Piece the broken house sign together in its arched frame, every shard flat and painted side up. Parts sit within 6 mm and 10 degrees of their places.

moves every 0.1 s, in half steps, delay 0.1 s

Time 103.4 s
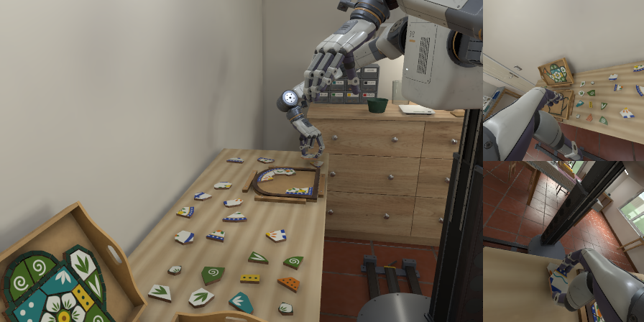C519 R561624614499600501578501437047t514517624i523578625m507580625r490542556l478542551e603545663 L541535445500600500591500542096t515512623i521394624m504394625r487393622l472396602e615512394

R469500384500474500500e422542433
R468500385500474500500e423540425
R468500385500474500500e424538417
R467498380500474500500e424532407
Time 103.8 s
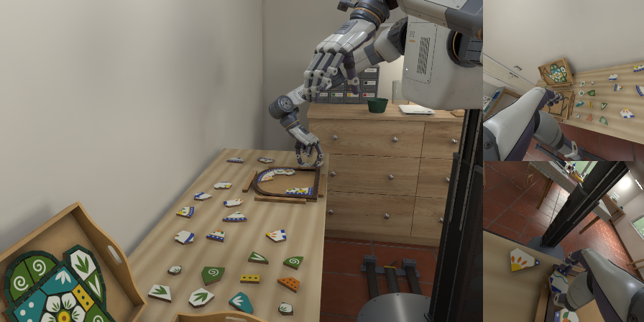C519 R554625590499600501588501453047t514517624i523578625m507580625r490542556l478542551e588554649 L541535445500600500591500542096t515512623i521394624m504394625r487393622l472396602e615512394

R468500382500474500500e430526400
R468504385498474501500e435522394
R474506400498478501500e447516405
R481506427500484500500
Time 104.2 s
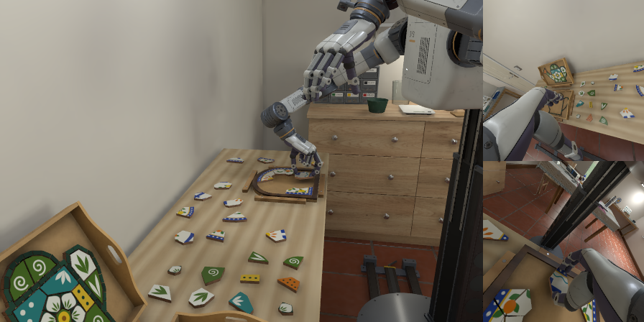C519 R547625562499600500596501473047t514517624i523578625m507580625r490542556l478542551e570561624 L541535445500600500591500542096t515512623i521394624m504394625r487393622l472396602e615512394

R489506458500490500500
hold
R499500498
hold
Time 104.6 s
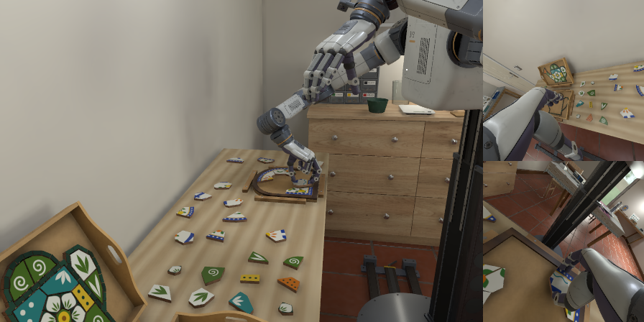C519 R545626554500600500598501479047t514517624i523578625m507580625r490542556l478542551e568562618 L541535445500600500591500542096t515512623i521394624m504394625r487393622l472396602e615513394

hold
R503502500
R504504499500502500500
R504508499
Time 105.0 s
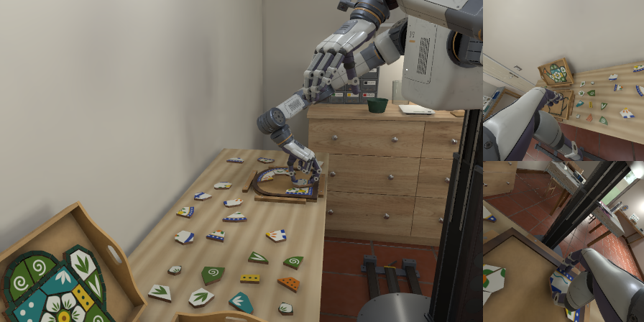C519 R545626555499600500598501479047t514517624i523578625m507580625r490542556l478542551e568562618 L541535445500600500591500542096t515512623i521394624m504394625r487393622l472396602e615513394

R503510500
R500508500
R499506498500498500500
hold
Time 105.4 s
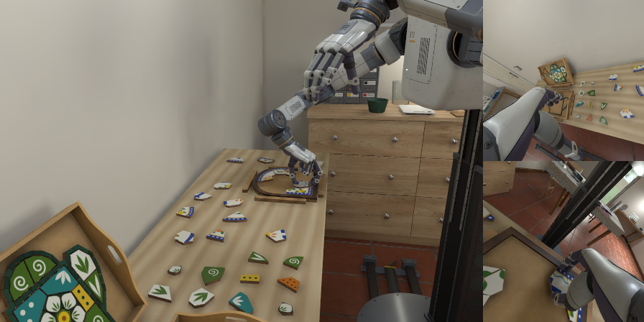C519 R545628555499600500598501478047t514517624i523578625m507580625r490542556l478542551e568563618 L541535445500600500591500542096t515512623i521394624m504394625r487393622l472396602e615513394

R500500497500496500500
hold
hold
hold
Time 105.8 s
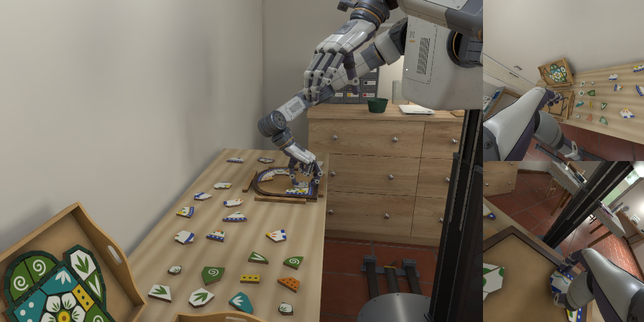C519 R545628554499600500598501480047t514517624i523578625m507580625r490542556l478542551e568563617 L541535445500600500591500542096t515512623i521394624m504394625r487393622l472396602e615513394

R500500500t502514498m500493499
Rt501506499i500498500m500496499r500499502l501498502
Rt501498500i500502500m500499500r500498505l500499505
Rt501495500i500503500m500501500r500498509l500498505
Rt500494500i500504500l500499504
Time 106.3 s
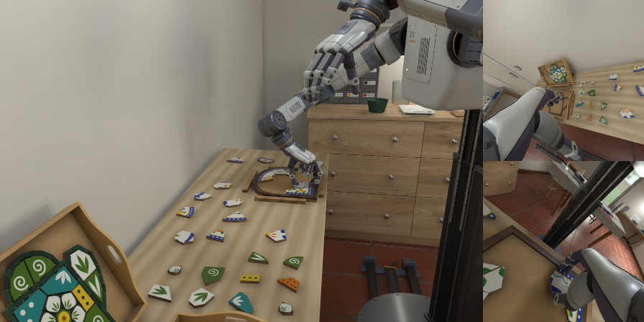C519 R545628554499600500598501480047t515517624i523578625m507580625r490541558l479540553e568563617 L541535445500600500591500542096t515512623i521394624m504394625r487393622l472396602e615513394

Rt500496500i500502500l500500502
Rr500500502l500500502
hold
R500496500l500500502
R500488500
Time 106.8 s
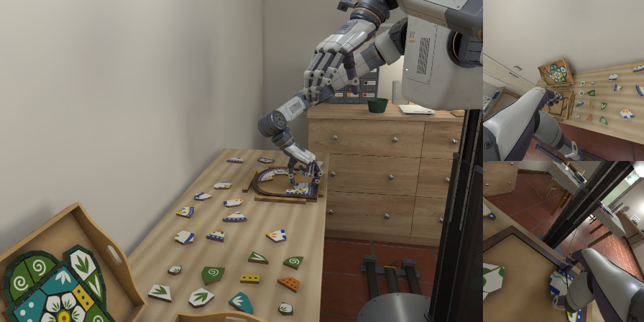C519 R545628554499600500598501480054t515512624i524581625m507581625r490540566l478540558e568563617 L541535445500600500591500542096t515512623i521394624m504394625r487393622l472396602e615513394

R495484506500508500500t500498500i500502500m500502500l501500501
R487488517500522500500
R475494531500544500500m500502500
R461498548500568500500l500499501
